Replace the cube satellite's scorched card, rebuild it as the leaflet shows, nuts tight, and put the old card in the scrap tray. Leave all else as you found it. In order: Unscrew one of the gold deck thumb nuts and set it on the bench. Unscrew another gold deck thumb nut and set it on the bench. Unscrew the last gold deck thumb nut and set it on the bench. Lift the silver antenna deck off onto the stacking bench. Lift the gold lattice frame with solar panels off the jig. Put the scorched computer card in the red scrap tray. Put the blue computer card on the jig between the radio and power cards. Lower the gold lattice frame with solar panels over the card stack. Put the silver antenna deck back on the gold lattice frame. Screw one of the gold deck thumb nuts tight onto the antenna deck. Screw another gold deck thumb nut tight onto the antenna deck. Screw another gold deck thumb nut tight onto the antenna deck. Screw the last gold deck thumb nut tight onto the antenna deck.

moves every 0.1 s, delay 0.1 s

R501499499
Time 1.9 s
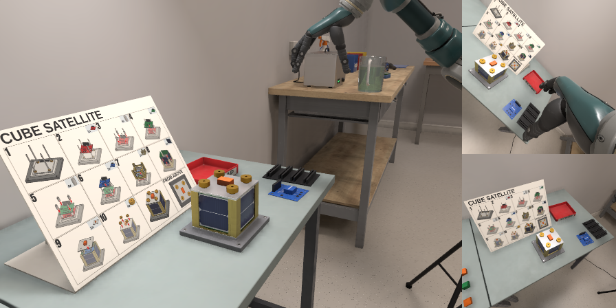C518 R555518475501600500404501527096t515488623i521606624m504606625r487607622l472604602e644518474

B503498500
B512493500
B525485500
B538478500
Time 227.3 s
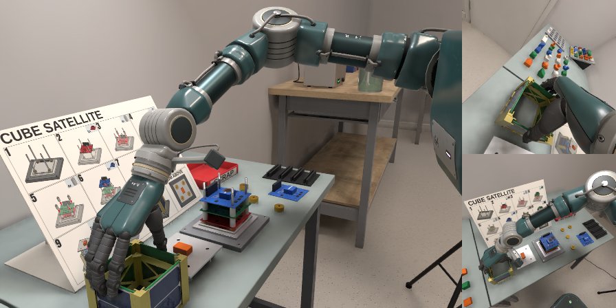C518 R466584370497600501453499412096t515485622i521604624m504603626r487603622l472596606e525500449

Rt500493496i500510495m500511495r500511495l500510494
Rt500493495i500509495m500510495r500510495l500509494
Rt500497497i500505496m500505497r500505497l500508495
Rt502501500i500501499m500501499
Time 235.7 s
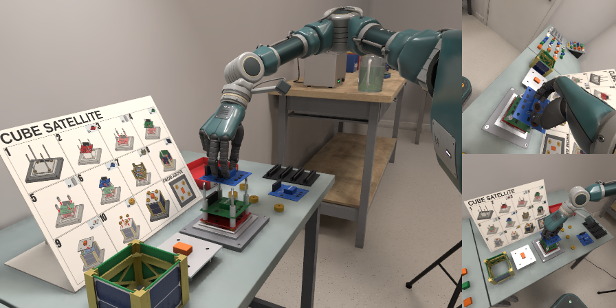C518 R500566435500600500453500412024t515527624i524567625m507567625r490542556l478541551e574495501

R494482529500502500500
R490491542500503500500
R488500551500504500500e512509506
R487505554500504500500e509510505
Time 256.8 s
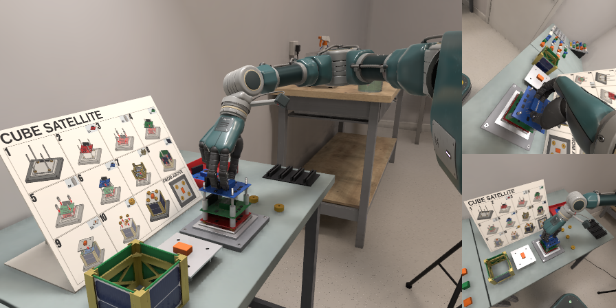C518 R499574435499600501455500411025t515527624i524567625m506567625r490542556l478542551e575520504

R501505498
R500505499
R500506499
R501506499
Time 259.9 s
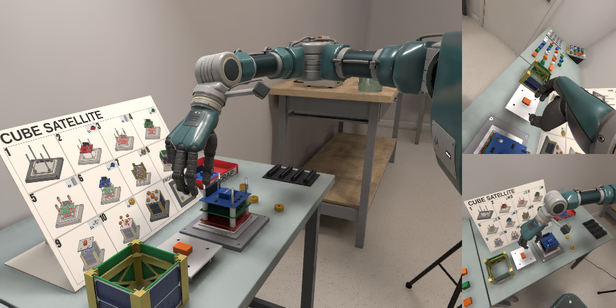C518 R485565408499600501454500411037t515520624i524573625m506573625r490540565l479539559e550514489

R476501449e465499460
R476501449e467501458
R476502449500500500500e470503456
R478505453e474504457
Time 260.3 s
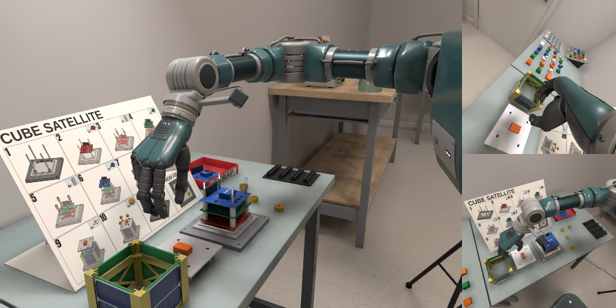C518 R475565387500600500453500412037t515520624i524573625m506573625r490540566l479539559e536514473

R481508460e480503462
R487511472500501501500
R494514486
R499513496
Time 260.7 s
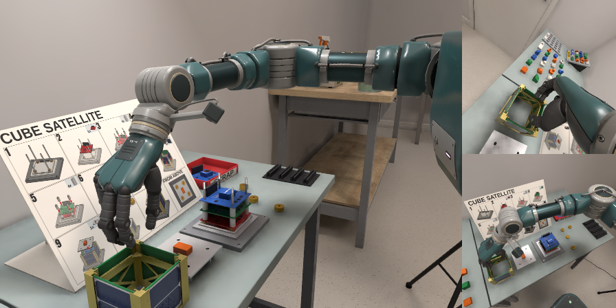C518 R467568371501600500453501412037t515520624i524573625m506573625r490540566l479539559e527515458

R501507500
hold
hold
hold
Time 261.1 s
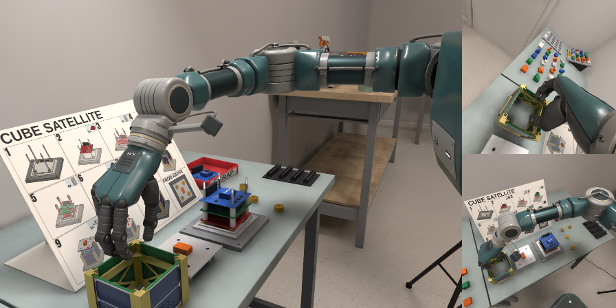C518 R466572371500600500453500412037t515520624i524573625m506573625r490540566l479539559e527517457

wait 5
Rt500498500i500503500m500501500
Rt499485501i500518499m500510500r500500504l500500502
Rt498466498i499537494m499526498r498510529l500500516
Rt499455488i498545486m498542490r496544547l497520540
Rt499461482i498536483m498545483r494580534l492562537
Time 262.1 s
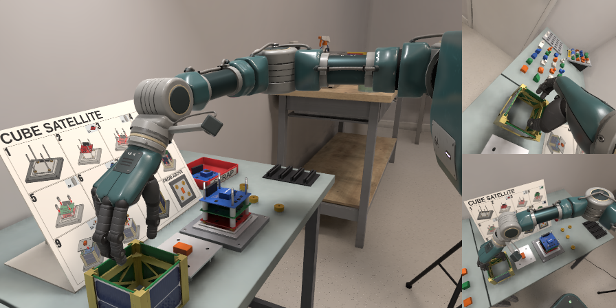C518 R466572371500600500453500412070t514504625i523593624m506585625r490540576l479538565e527517457

Rt499477485i498520488r497572509l490582505
Rt501490491r502540493l494558486
Rr503519491l499526483
Rl500508492
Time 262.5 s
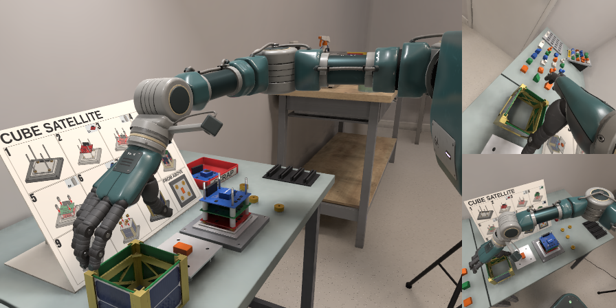C518 R466572371500600500453500412096t514465608i521629608m504629609r485621610l469617592e527517457

R500504500t501505505i500494505m500494505r501497504l502496504
R500512500t500511509i500488509m500489509r500488510l502492509
R500519500t500512509i500487510m500488510r500487510l502492508
R501522499t500510507i500488509m500488509r500487508l501491508
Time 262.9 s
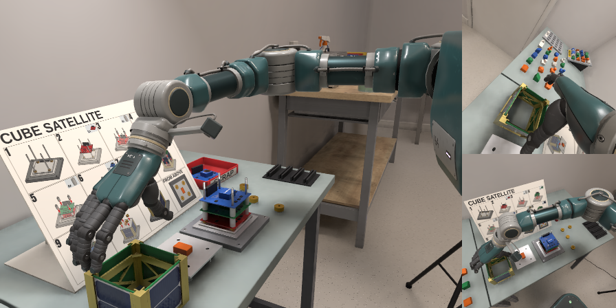C518 R466574371500600500452500412096t515469611i521624612m504624613r488623611l471618591e527518457

R500521499i500488508m500488508r500487507l500490508
R501520499t500504502i500487507m500487506r500487505l500490507
R500514500t500503501i500484504m500487503r500489502l500491506
R501507500t500506503i500487502m500488501r500489500l501491505
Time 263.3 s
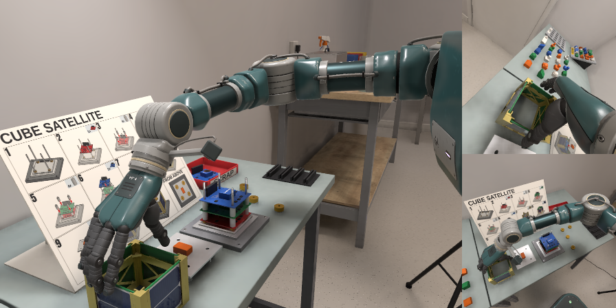C518 R466582371500600500453500412096t515479619i521608623m504608624r488606621l472606601e527523456

R501502500t500508504i500503499m500495500r500495500
Rt500509504m500495500r500496500l500497501
Rt500507502i500493501m500498500r500498501l500495502
Rt501526504i500477503m500492500r500495501l500496502
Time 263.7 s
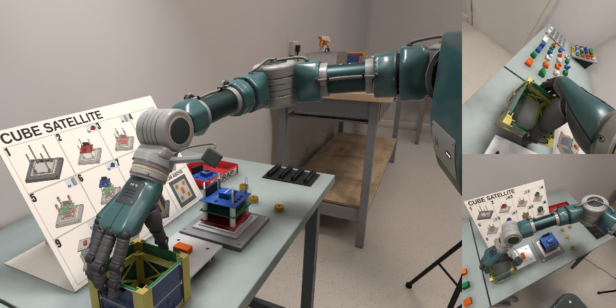C518 R466584371500600500453500412096t515483621i521606624m504599625r488599621l472598606e527524456

Rt502549502i500467501m500485500r500492501l499499500
Rt502565495i499462499m500479499r500489501
Rm500478499
Rt500561495
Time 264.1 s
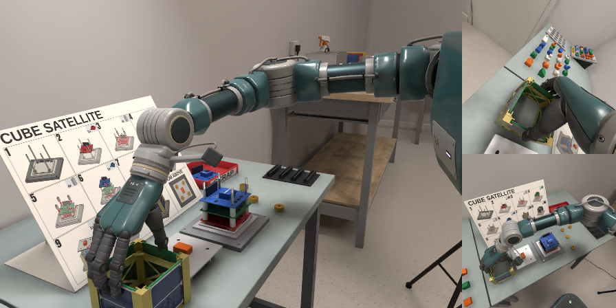C518 R466584371500600500453500412096t517488622i521599625m504599625r487599621l473594607e527524456

Rt500560496i500462499m500479499
Rt500561495l500502499
Rt500563495i500461499m501478499r501488501
Rt499563494i500461498l499502499
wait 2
Rr501488501
Rt498562494
Rt497560494m500477498
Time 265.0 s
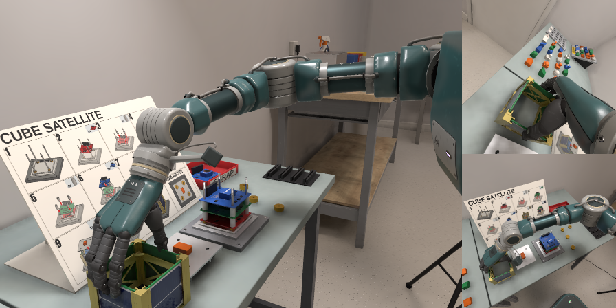C518 R466584371500600500453500412096t517489623i521600625m504599625r488599621l473594607e527524456

Rt497559495m500477499
Rt497558496i500461499
Rt497558496i500462499m501478499r501488501
Rt497560495i500461499m501477499l499502499
Rt497561495i499460499
Ri499460498
Rt496561494l499503499
hold
R501502499499500500500i500459498r501487501
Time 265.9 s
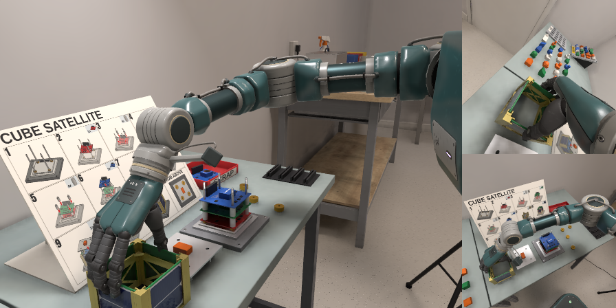C518 R466584371500600501452501412096t516488623i521599625m504600625r488599621l472595607e527524456

Rt497559495l500499500
R501499499t497557496i500460499
R501489499t498556496i499461499l500499500
R501475499t498557496i499461499e499487501
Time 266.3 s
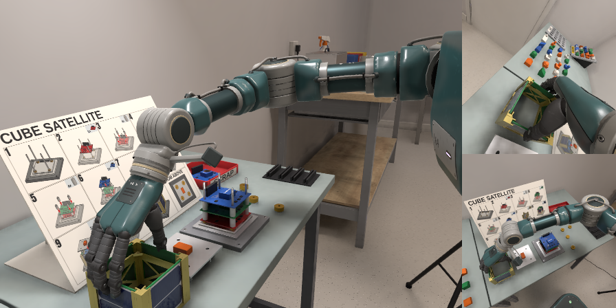C518 R466583371500600500452500412096t514488623i521599625m505600626r488600621l472596606e527524456

R501456499t499559495i499460498l500498501e498476501
R502445500t499560495e499472503
R504441502t500559495i499459498m500476498e502471505
R505443506e504473507
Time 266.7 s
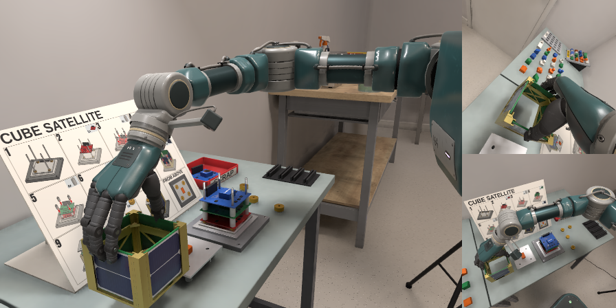C518 R466567372500600500452500412096t513489622i521599625m505600626r488600621l472594607e527516458

R507453513t501557496i499460499e506479511
R511467521t500556497m500476499e509486517
R517480532i499461499m500477499e516492529
R522489541500499500500t501558496i499460498m500476498e522496537
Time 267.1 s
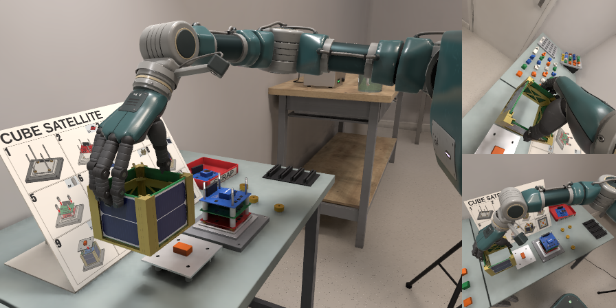C518 R469550378500600500452500412096t514488622i521599625m505600626r488600621l472594607e530507463

R525493548i499459498
R526493551t501559495
R526493551
R526493551t500558495
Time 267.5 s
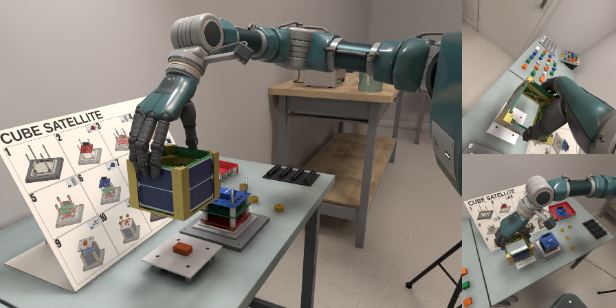C518 R479548398499600500453499412096t515489623i521600625m505600625r488600621l472594607e541507479

R526493550e539501535
R527493551t499556496
R526493551t499555497i499460499m500476499
R525494549t499555497m500477499
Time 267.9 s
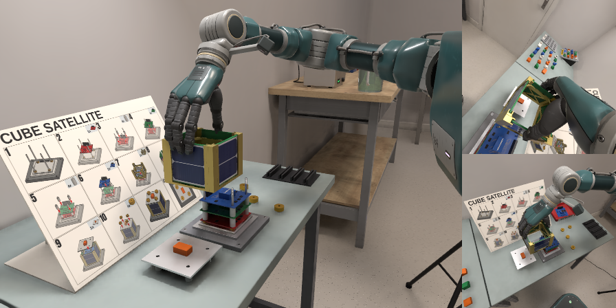C518 R490545419499600500453499412096t516488623i521599625m505600625r488599621l472594607e557508494

R522499542t499557496i499459498m500476498
R517506533t499558496l501500500
R510517518i500458498e518505508
R504526506m501476499
